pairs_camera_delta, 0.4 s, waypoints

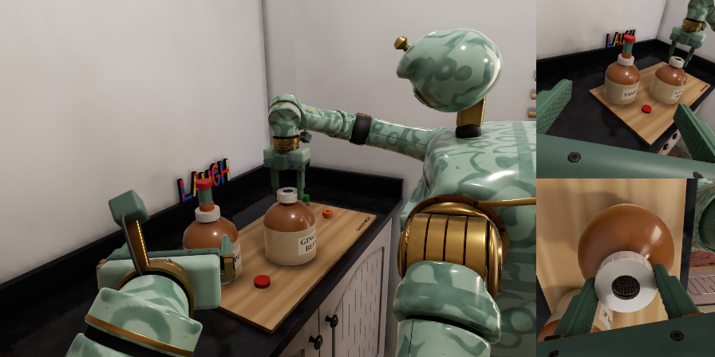R 53 38 937, 6 94 33, 89 10 -45, 58. L -115 90 454, -11 -13 99, 99 -4 11, 110. Base. Camera 1450, -6 -94 -33

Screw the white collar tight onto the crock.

R: position x=-1 y=+2 z=+1 rotation rx=+2.3 ry=+45.4 rz=+15.5 grip=-10 | L: position x=+0 y=+0 z=+0 | base forward=+0 left=+0 turn_left=+0.0
